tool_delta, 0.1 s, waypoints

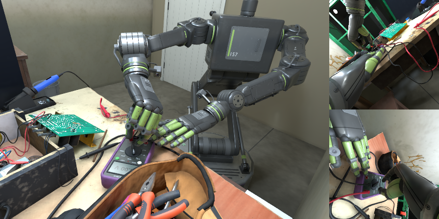R -49 281 380, -33 86 -38, 74 -1 -67, 8, tips 15 30 124, 15 63 125, 6 44 74, -10 40 66, -21 39 60. L 57 380 477, -39 89 -24, 76 46 47, 28, tips 56 -104 75, 26 -140 101, 4 -153 103, -17 -142 102, -39 -121 88. Camera 358, 3 47 88, 100 -7 0

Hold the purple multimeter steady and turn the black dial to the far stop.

R501499505471495455501t500500500i499501500m500500499r500500500l499500499 L501505504496500499486t500500500i501498497m502511511r500497496l499498497
